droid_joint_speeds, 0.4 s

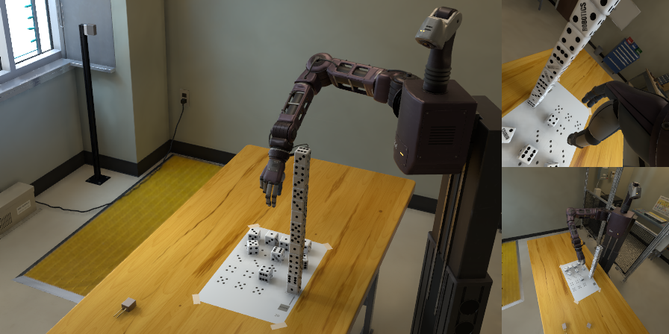R joints 92 53 -124 110 87 -23 -11, 442 -128 266, 0 -1 -100, 43 90 -1, 57, tips 12 5 105, 20 74 106, 6 74 105, -8 33 56, -18 33 50. Torso joints 883. Base. Camera 661 1537 1261, -7 -88 -47, -100 7 2

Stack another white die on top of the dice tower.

[-0.66, -0.07, 0.10, -0.49, 0.25, 0.35, -0.69, 0.30, 0.000, 0.000, 0.000, 0.000, 0.000, 0.000, 0.000, 0.000, 0.000, 0.000, 0.000, 0.000, 0.000, 0.000, 0.000, -0.007, 0.000, 0.000, 0.000]
